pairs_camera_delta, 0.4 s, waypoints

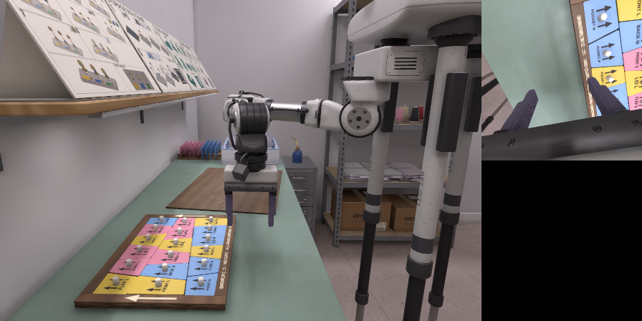R 22 132 683, 0 97 23, -100 -1 4, 79. Base. Camera 410, -1 -97 -23

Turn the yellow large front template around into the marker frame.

position x=+52 y=-23 z=+19 rotation rx=+0.2 ry=+0.1 rz=-0.5 grip=+1 | base forward=+0 left=+0 turn_left=+0.0
